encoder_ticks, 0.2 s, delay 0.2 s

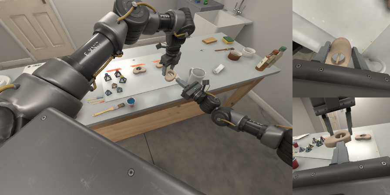R joints 65 18 -104 79 26 6 -109, 629 85 116, 42 91 2, 91 -42 0, 0. L joints 102 4 -122 52 -73 26 24, 667 165 123, 2 3 -100, 91 -41 0, 56. Torso joints 820. Camera 117 34 588, 54 27 -80, 45 -89 0
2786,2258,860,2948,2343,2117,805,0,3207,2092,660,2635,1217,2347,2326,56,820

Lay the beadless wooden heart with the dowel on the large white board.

2782,2247,867,2933,2347,2117,807,0,3205,2091,670,2639,1221,2355,2329,46,821
